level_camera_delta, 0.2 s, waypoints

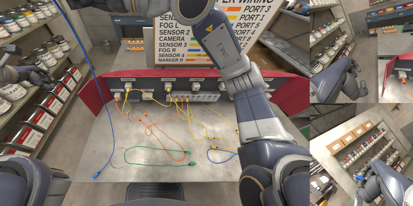R -177 8 218, -84 9 -54, -55 -22 81, 2, tips 19 34 106, 18 57 107, 6 45 63, -10 43 56, -22 42 51. L -446 333 364, 32 93 19, 50 0 -87, 15, tips 18 -26 106, 17 -69 107, 6 -44 74, -10 -41 66, -22 -40 59. Base. Head 0 52. Camera 1437, 0 79 61, 100 0 0

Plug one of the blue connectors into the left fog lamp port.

R483451501494494523498t502518489i504482487m500500501r500500500l501500501 L500500500t500500500i500499500m500500500r500500499l500500500 B500500500 E499500
